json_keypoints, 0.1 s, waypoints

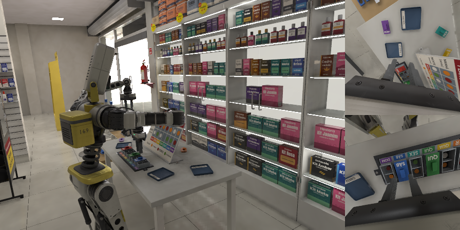R 266 -68 90, 0 0 -100, 26 96 0, 32. L 461 300 281, 0 0 -100, 57 -82 0, 32. Base. Camera -534 -1210 589, 68 71 -20, 71 -70 -5
{"right": {"points": [266.4, -68.0, 209.6, 259.3, -93.2, 89.6, 272.9, -43.1, 89.5]}, "left": {"points": [460.9, 300.1, 401.4, 475.5, 278.9, 281.3, 445.7, 321.4, 281.4]}, "base": [0.0, 0.0, 0.000]}

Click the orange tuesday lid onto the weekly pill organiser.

{"right": {"points": [266.8, -67.7, 220.2, 259.6, -93.2, 100.3, 273.0, -43.1, 100.1]}, "left": {"points": [460.9, 299.5, 401.7, 475.5, 278.2, 281.6, 445.9, 320.9, 281.7]}, "base": [0.1, 0.0, 0.000]}
